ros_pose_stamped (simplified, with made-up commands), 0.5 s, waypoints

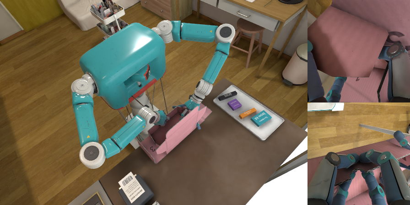R 319 -22 807, -5 49 -87, 74 60 30, 0, tips 0 -9 121, 10 0 120, 0 5 123, -6 0 122. L 391 61 790, -2 -69 -72, 2 72 -69, 38, tips 0 25 123, 96 0 108, 0 -27 123, -101 0 104. Base. Camera 741 -309 1739, -49 28 -82, 66 74 -14
right_pose: {position: {x: 0.3193, y: -0.0217, z: 0.8071}, orientation: {x: -0.389, y: -0.885, z: -0.222, w: 0.124}}
right_gripper: {position: 0.0002}
right_thumb: {thumb_x: 0.0000, thumb_y: -0.0085, thumb_z: 0.1212}
right_index: {index_x: 0.0104, index_y: 0.0000, index_z: 0.1202}
right_middle: {middle_x: 0.0000, middle_y: 0.0050, middle_z: 0.1226}
right_ring: {ring_x: -0.0055, ring_y: 0.0000, ring_z: 0.1219}
left_pose: {position: {x: 0.3915, y: 0.0614, z: 0.7897}, orientation: {x: -0.013, y: -0.928, z: 0.373, w: 0.004}}
left_gripper: {position: 0.0380}
left_thumb: {thumb_x: 0.0000, thumb_y: 0.0247, thumb_z: 0.1227}
left_index: {index_x: 0.0963, index_y: 0.0000, index_z: 0.1085}
left_middle: {middle_x: 0.0000, middle_y: -0.0266, middle_z: 0.1233}
left_ring: {ring_x: -0.1005, ring_y: 0.0000, ring_z: 0.1041}
base: {forward: 0.0000, left: 0.0000, turn_left: 0.000}

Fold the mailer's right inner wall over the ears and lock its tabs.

right_pose: {position: {x: 0.2881, y: -0.0212, z: 0.8059}, orientation: {x: -0.397, y: -0.881, z: -0.225, w: 0.124}}
right_gripper: {position: 0.0000}
right_thumb: {thumb_x: 0.0000, thumb_y: 0.0174, thumb_z: 0.1002}
right_index: {index_x: -0.0206, index_y: 0.0000, index_z: 0.0912}
right_middle: {middle_x: 0.0000, middle_y: -0.0319, middle_z: 0.0826}
right_ring: {ring_x: 0.0315, ring_y: 0.0000, ring_z: 0.0839}
left_pose: {position: {x: 0.3618, y: 0.0576, z: 0.7872}, orientation: {x: -0.024, y: -0.927, z: 0.374, w: 0.011}}
left_gripper: {position: 0.0446}
left_thumb: {thumb_x: 0.0000, thumb_y: 0.0306, thumb_z: 0.1248}
left_index: {index_x: 0.0971, index_y: 0.0000, index_z: 0.1076}
left_middle: {middle_x: 0.0000, middle_y: -0.0270, middle_z: 0.1234}
left_ring: {ring_x: -0.1015, ring_y: 0.0000, ring_z: 0.1011}
base: {forward: 0.0002, left: 0.0000, turn_left: 0.000}
